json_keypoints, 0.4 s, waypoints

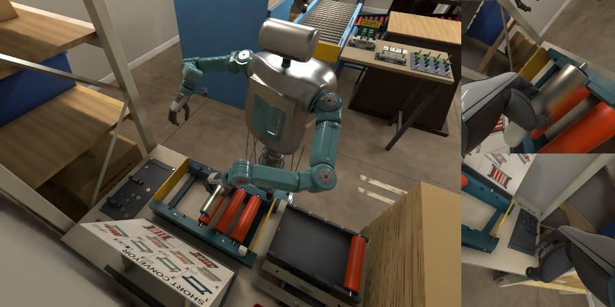R 479 -243 234, -1 -1 -100, 100 -1 -1, 34, tips 15 23 124, 21 71 125, 4 72 125. L 558 142 151, 6 7 -100, -37 93 5, 43, tips 15 -17 124, 21 -75 125, 4 -76 125. Base. Camera 831 527 941, -43 -49 -76, -76 65 1
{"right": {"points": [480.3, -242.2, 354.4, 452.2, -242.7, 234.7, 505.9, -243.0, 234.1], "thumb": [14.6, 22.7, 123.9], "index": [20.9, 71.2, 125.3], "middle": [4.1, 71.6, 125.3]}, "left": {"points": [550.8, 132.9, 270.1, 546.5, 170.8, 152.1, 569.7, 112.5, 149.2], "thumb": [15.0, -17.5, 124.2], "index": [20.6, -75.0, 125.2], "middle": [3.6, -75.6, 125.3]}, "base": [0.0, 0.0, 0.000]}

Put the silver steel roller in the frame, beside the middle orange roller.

{"right": {"points": [479.8, -242.4, 354.7, 451.5, -242.8, 235.0, 505.6, -243.1, 234.4], "thumb": [14.8, 21.8, 124.1], "middle": [3.6, 71.4, 125.4]}, "left": {"points": [584.2, 63.9, 240.6, 584.5, 91.0, 121.2, 602.2, 46.4, 120.8], "thumb": [19.0, -59.1, 109.0], "index": [20.1, -46.3, 116.3], "middle": [4.2, -59.2, 120.4]}}
